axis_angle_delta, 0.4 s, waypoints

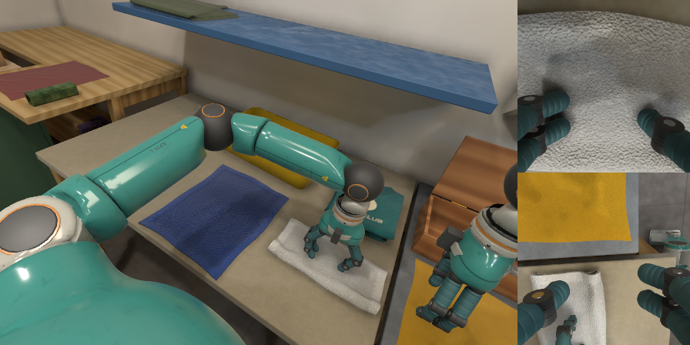R 406 -251 954, -1 0 -100, -100 1 1, 53, tips 0 -35 146, 12 34 147, -12 34 147. L 472 -80 821, 0 0 -100, -1 -100 0, 52, tips 0 35 145, 12 -34 146, -12 -34 146. Base. Camera 61 -99 1342, 68 38 -62, 55 -83 10

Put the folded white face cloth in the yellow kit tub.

right position: 0.0 0.0 0.0; thumb: 0.0 0.0 0.0; index: 0.0 0.0 0.0; middle: 0.0 0.0 0.0
left position: 0.0 0.0 -0.5; rotation: -0.64 0.05 -0.77 0.6; gripper: 3.3; thumb: 0.0 -0.7 0.1; index: 0.0 0.5 0.0; middle: 0.0 0.5 0.0
base: 0.0 0.0 0.0
